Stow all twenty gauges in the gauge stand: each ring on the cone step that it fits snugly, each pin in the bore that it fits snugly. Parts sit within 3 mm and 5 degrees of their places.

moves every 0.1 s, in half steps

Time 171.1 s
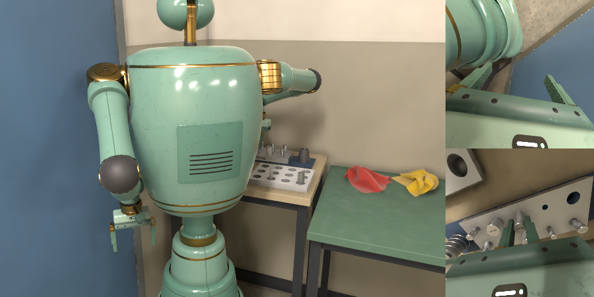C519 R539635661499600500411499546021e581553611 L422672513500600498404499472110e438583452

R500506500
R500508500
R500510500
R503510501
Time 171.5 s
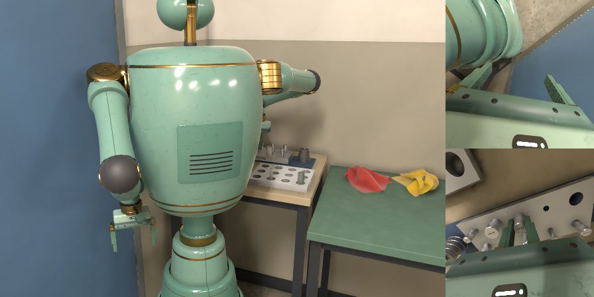C519 R539638661499600500411499546021e580554611 L422672513500600498404499472110e438583452

R503508501
R502508499
R502508499
hold
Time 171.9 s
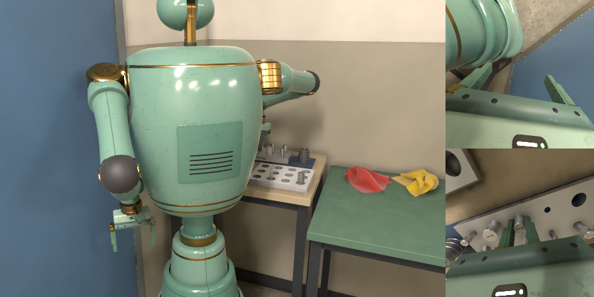C519 R539639661498600500411499546021e580555611 L422672513500600498404499472110e438583452

hold
hold
R502498499500500500514
R502498499500500500511
hold
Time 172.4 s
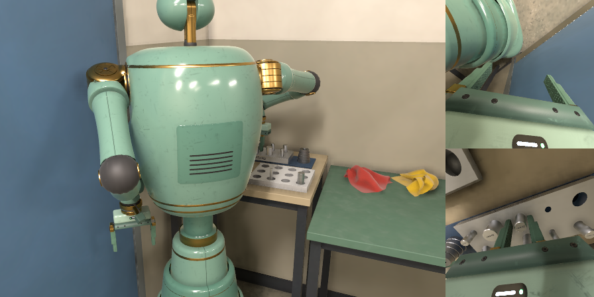C519 R539639661498600500411498546032e580555611 L422672513500600498404499472110e438583452

hold
R498490501
R498474501
R499460498
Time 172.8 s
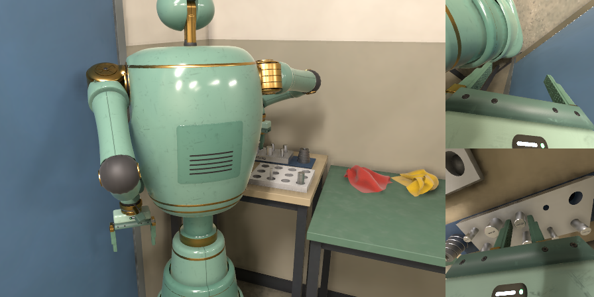C519 R539636661498600500411498546032e581553611 L422672513500600498404499472110e438583452

R499452492
R500454475496500501500
R504462446494500502500
R506474420490500503494
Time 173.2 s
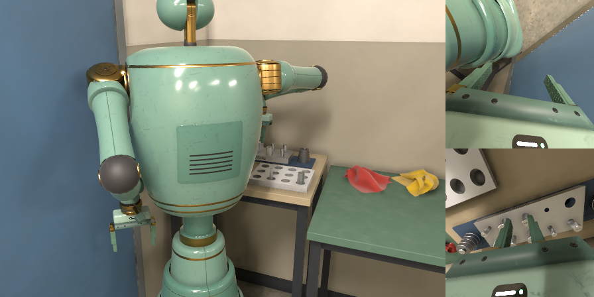C519 R539627653497600498411499546032e586549607 L422672513500600498404499472110e438583452

R504484402489500506500
R503492394487500506500
R508498388487500506500
R510504389487500506500
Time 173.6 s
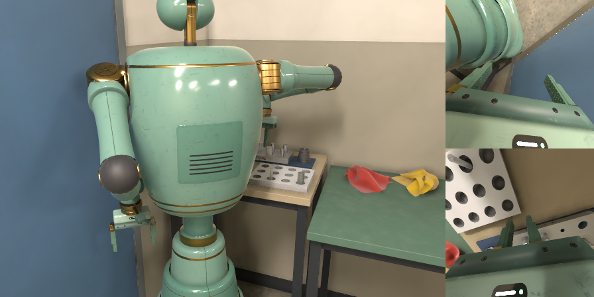C519 R541625630493599490411498546026e595547596 L422672513500600498404499472110e438583452

R513508391485500507500
R513510393485500507500
R513514393487500506500
R514514394487500506500
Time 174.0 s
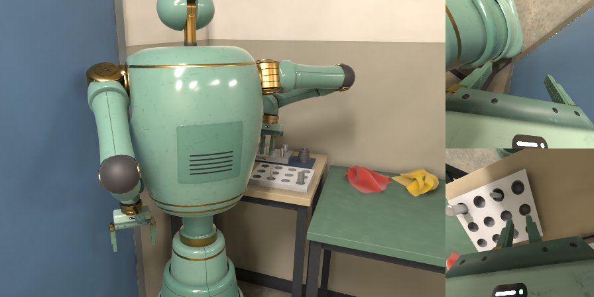C519 R543628607488598481411498546026e603546584 L422672513500600498404499472110e438583452

R516514396487500506500
R514510413489500506500
R509504438491500505500
R505502463494500502500
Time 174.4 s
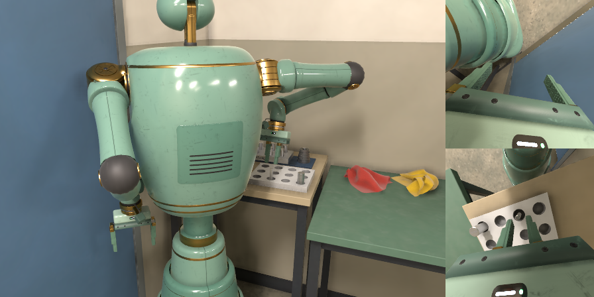C519 R546629591485596475411498546026e607543573 L422672513500600498404499472110e438583452

hold
hold
hold
R499514498
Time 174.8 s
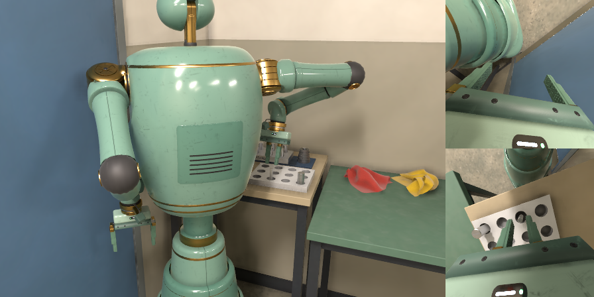C519 R546630590485595474411498546026e607542573 L422672513500600498404499472110e438583452

R499530496
R499540496
R499542498
R501534497
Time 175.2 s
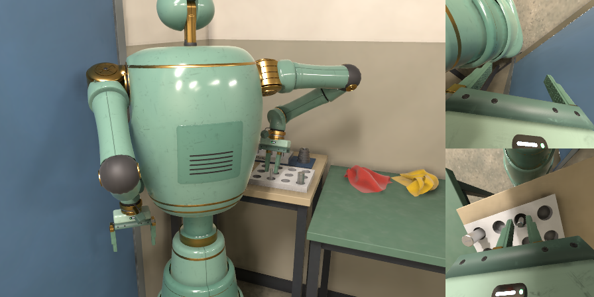C519 R546639589485595474411499546026e606545577 L422672513500600498404499472110e438583452

R500520500
R500510500
hold
hold
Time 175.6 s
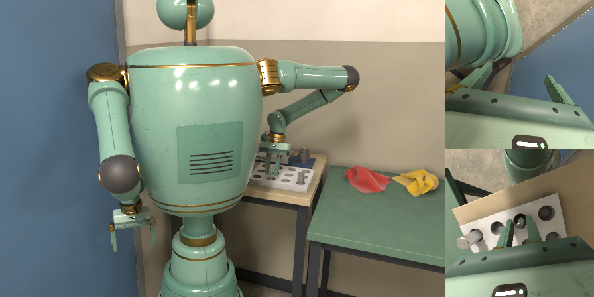C519 R546641589485595474411499546026e605546578 L422672513500600498404499472110e438583452

R500498500500500500474
hold
hold
hold
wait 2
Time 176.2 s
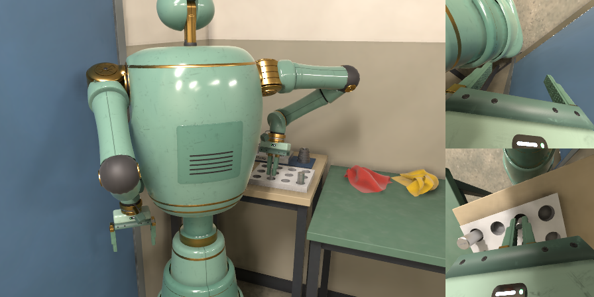C519 R546641589485595474411499546011e605546578 L422672513500600498404499472110e438583452

R499490498
R501478497
R499468498
R496462499
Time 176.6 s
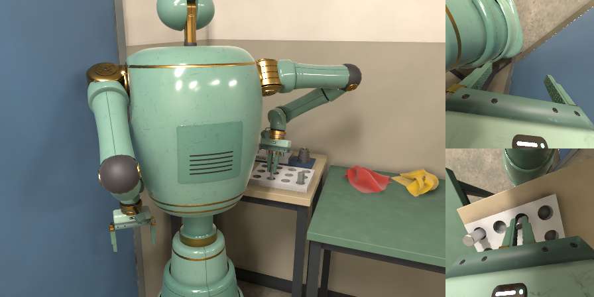C519 R546636589485595474411499546011e606544576 L422672513500600498404499472110e438583452

R494464515
R492468534
R484474566
R475480592
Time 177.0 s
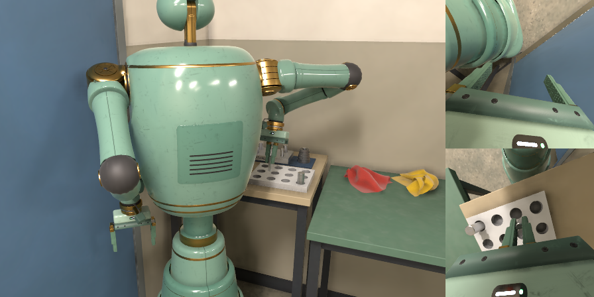C519 R544629596485595474411499546011e605544578 L422672513500600498404499472110e438583452

R471484604
R471486604e466512570
R471490604e458506572
R470494607e452506572
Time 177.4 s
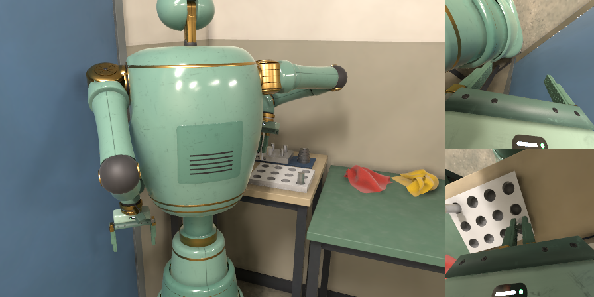C519 R538626619485595474411499546011e597547593 L422672513500600498404499472110e438583452

R467498605
R468500607
R468504609
R470506609
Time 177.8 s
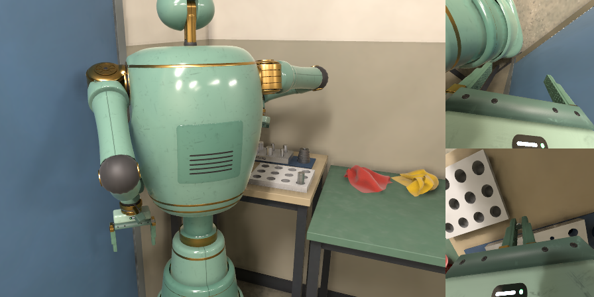C519 R531626643485595473411499546011e584550609 L422672513500600498404499472110e438583452

R471508606
R473510599
R480514574
R487516544
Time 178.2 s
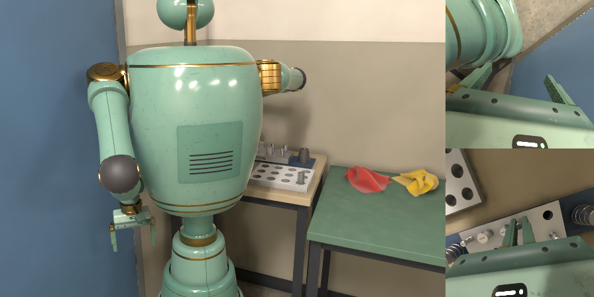C519 R525628663485595473411499546011e567553620 L422672513500600498404499472110e438583452

R497520518
R501522504
R502514499
hold
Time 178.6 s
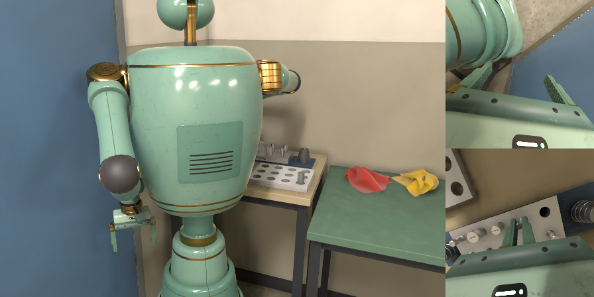C519 R525632666485595474411499546011e564555621 L422672513500600498404499472110e438583452

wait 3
R502500499
hold
hold
R499500498
hold
hold
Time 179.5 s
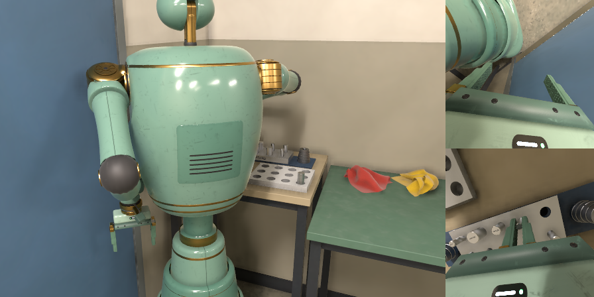C519 R525632665485595474411499546011e564555621 L422672513500600498404499472110e438583452

R498500501
R496504499
R496508499
R496508501
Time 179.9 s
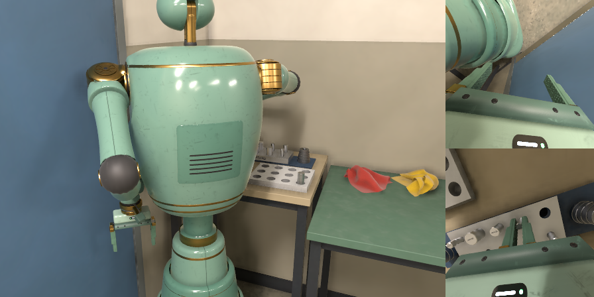C519 R524634665485595474411499546011e563556621 L422672513500600498404499472110e438583452

R498508501
R500508500
R500512500
R500500500
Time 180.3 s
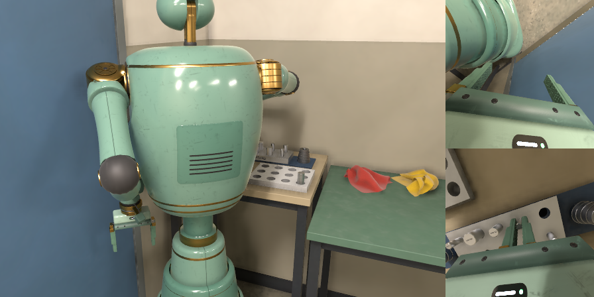C519 R524634666485595474411499546011e562556622 L422672513500600498404499472110e438583452

hold
hold
hold
hold
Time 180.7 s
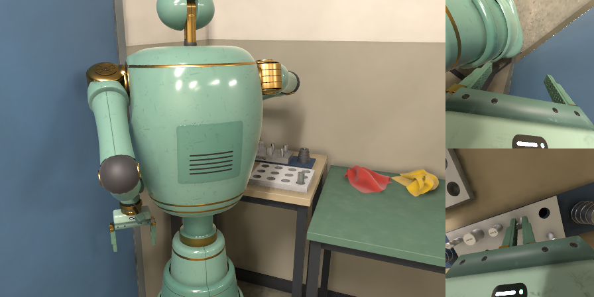C519 R524634666485595474411499546011e563556622 L422672513500600498404499472110e438583452

hold
R502498499
R503498501
R503498501
R500502500
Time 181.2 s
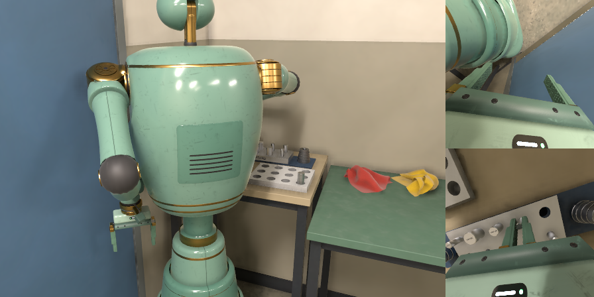C519 R524634666485595474411499546011e563556622 L422672513500600498404499472110e438583452

R500504500
R500506500
R500506500
R500506500
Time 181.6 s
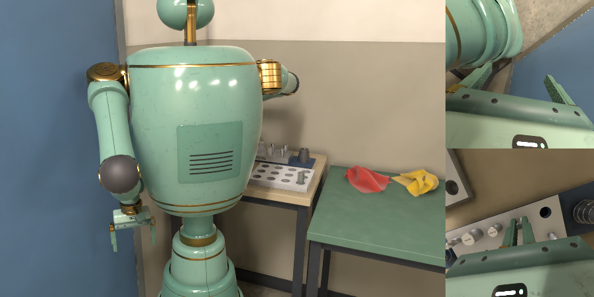C519 R524635666485595474411499546011e562557622 L422672513500600498404499472110e438583452

R500508500
R500510500
R500510500
R500510500
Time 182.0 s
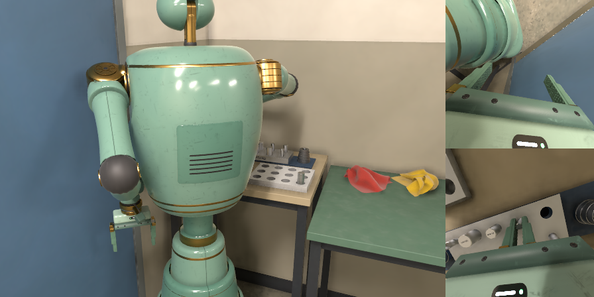C519 R524638666485595474411499546011e561558622 L422672513500600498404499472110e438583452

R500510500
R500510500
R500508500
R500506500
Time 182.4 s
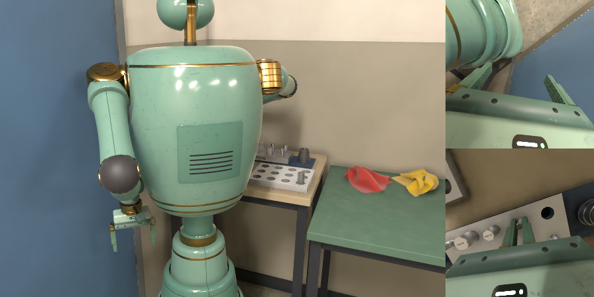C519 R524640666485595474411499546011e560559622 L422672513500600498404499472110e438583452

hold
hold
R500502500500500500515
R500502500500500500511
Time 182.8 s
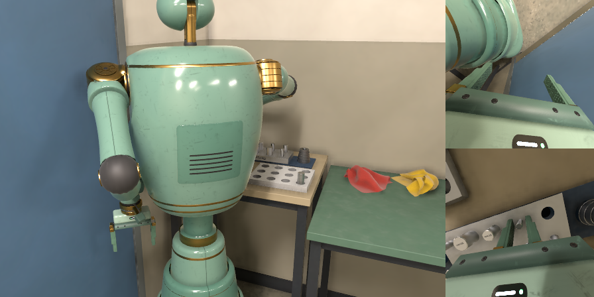C519 R524640666485595474411499546025e560559622 L422672513500600498404499472110e438583452

R500500500
hold
R500490500
R499478498
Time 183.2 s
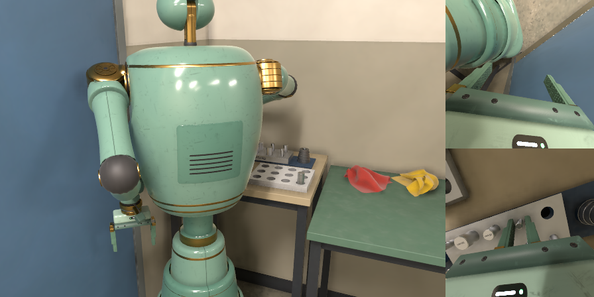C519 R524639666485595474411499546022e560559622 L422672513500600498404499472110e438583452

R501462497
R504448494
R509446482
R518454465
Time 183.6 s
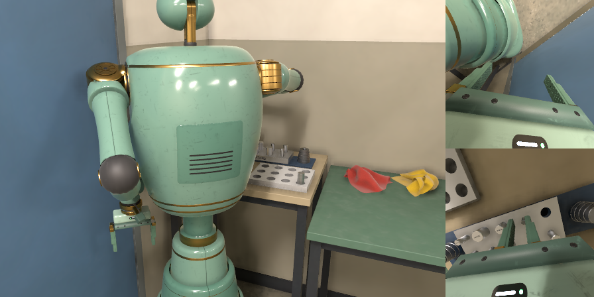C519 R526628663485596474411499546022e566553620 L422672513500600498404499472110e438583452

R528464445500500500518
R537474427
R545482414
R553490405
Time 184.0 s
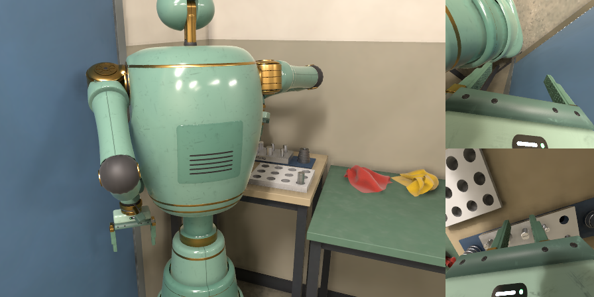C519 R534623647485596475411498546040e582549611 L422672513500600498404499472110e438583452

R554494402
R552496403
R551500405
R549504404
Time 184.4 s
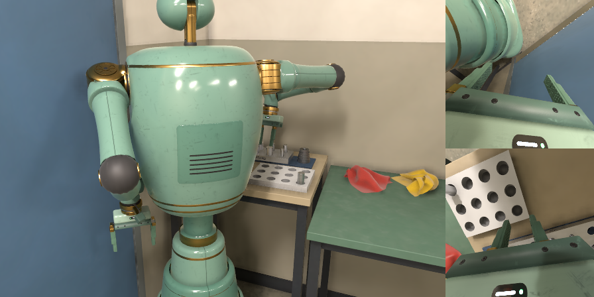C519 R546623627485596475411498546040e597546594 L422672513500600498404499472110e438583452

R551508404
R552510403
R556510406
R559510409
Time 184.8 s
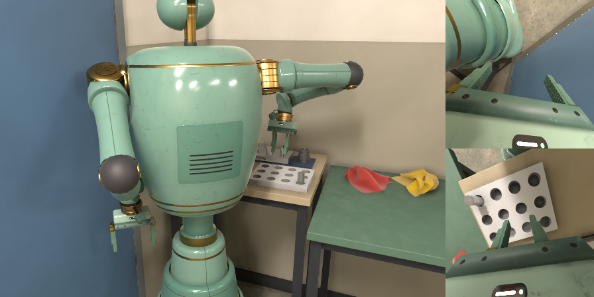C519 R557625606485596475411498546040e607543575 L422672513500600498404499472110e438583452

R559510411e521480405
R559512409e515478403
R552514414e508474413
R544512422e502472423
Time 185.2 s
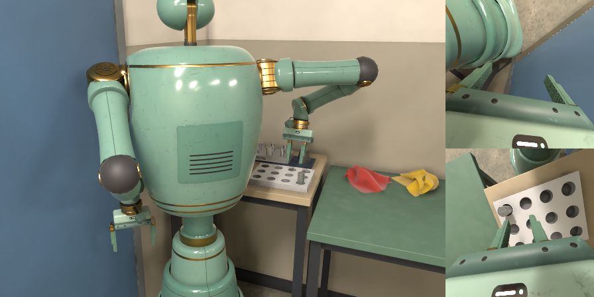C519 R569628587485596475411498546040e610537554 L422672513500600498404499472110e438583452

R533508439
R520504458
R512502477
hold
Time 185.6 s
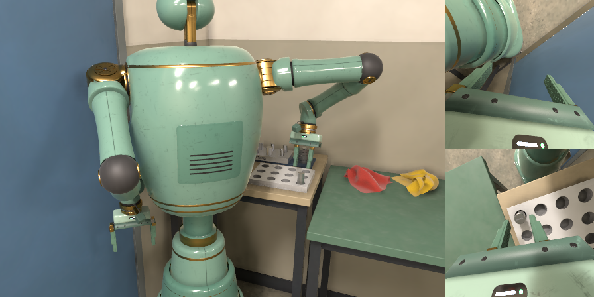C519 R573629579485596475411498546040e609533545 L422672513500600498404499472110e438583452

R501500497
hold
hold
R499518498
R499538496
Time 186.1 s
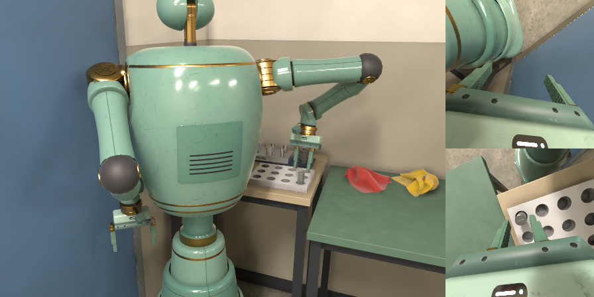C519 R573632579485595474411499546040e610534546 L422672513500600498404499472110e438583452

R497544497
R495542497e503520522
R497532497
R499520498
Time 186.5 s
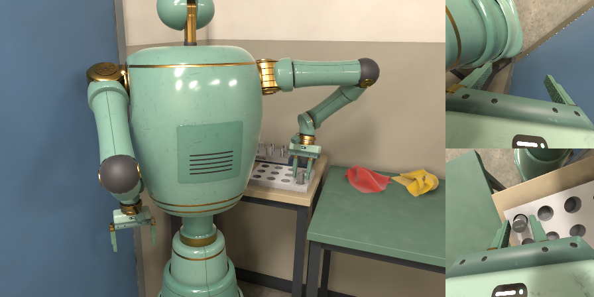C519 R573640578485595474411499546040e610538551 L422672513500600498404499472110e438583452

R500510500
hold
hold
R500498500500500500460
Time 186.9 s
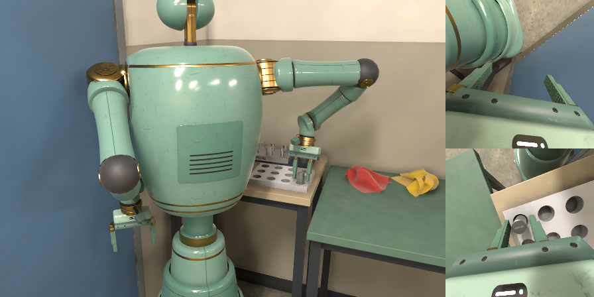C519 R573641578485595474411498546039e610538552 L422672513500600498404499472110e438583452

hold
R497500499
hold
hold
hold
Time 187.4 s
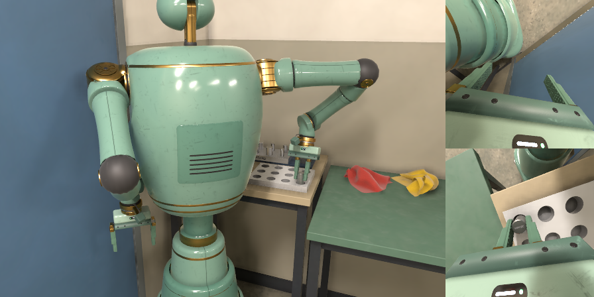C519 R573641578485595474411499546025e610538552 L422672513500600498404499472110e438583452

R499490498
R499478496
R499466496
R498460501
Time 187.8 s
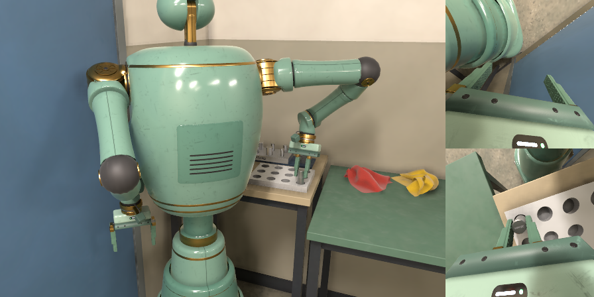C519 R573637577485595474411499546025e610536549 L422672513500600498404499472110e438583452

R490462514
R483468531
R465472554e502520537
R448476574
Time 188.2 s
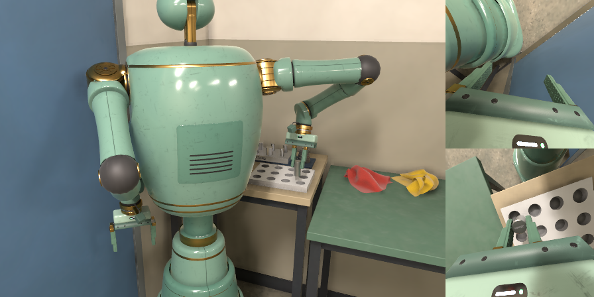C519 R568630584485595474411499546025e610536551 L422672513500600498404499472110e438583452

R442482586
R443486588
R441486591
R441488589
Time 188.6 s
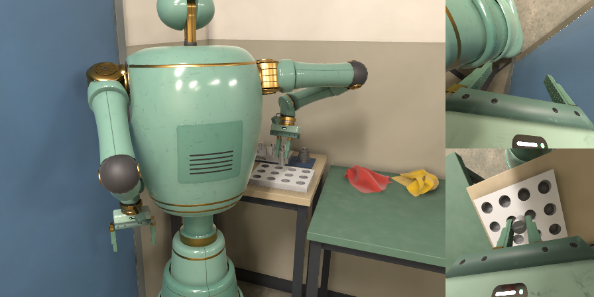C519 R556626603485595474411499546025e607542572 L422672513500600498404499472110e438583452

R438490588
R438492588
R439494589
R441496589e446510585
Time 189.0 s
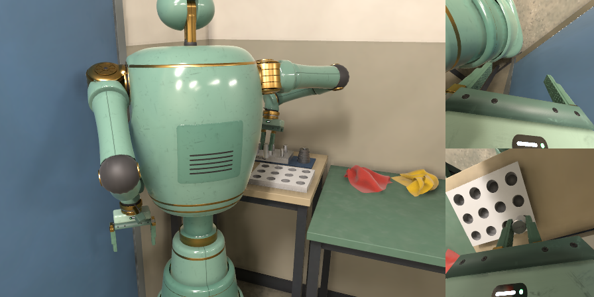C519 R542625622485595473411499546025e598547592 L422672513500600498404499472110e438583452

R439498589e439504583
R439502589e434510576
R439506589e427514572
R439510591
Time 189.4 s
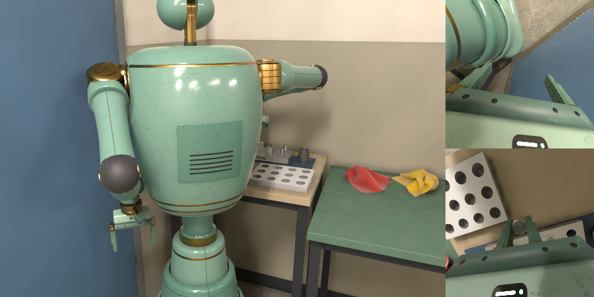C519 R529626642485595473411499546025e583549609 L422672513500600498404499472110e438583452

R441510591
R443512588
R444512586
R446514581
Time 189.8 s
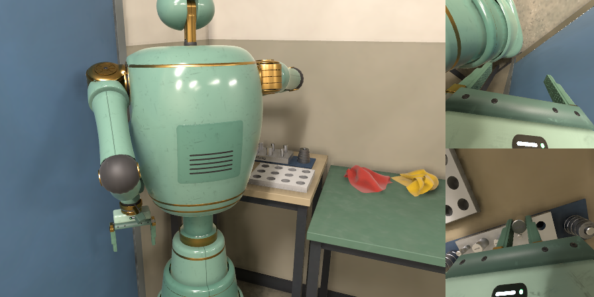C519 R516629661485595473411499546025e563553622 L422672513500600498404499472110e438583452

R460514566
R476514543
R492516521
R502518506
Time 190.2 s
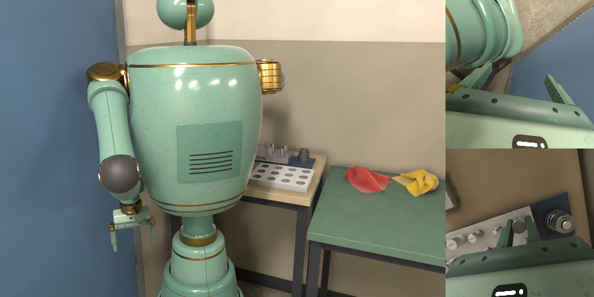C519 R509632671485595474411499546025e548556626 L422672513500600498404499472110e438583452

R504512499
hold
hold
R502498499
hold
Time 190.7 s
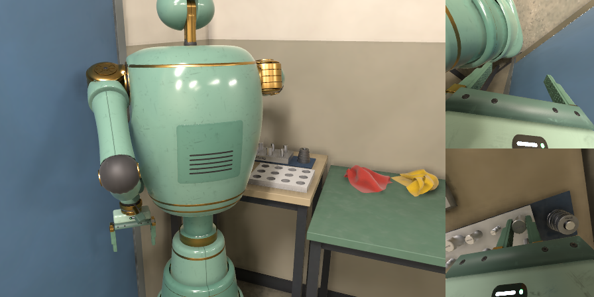C519 R509634671485595474411498546025e548557626 L422672513500600498404499472110e438583452

R504498499
R508496498
R506498498
R504502499
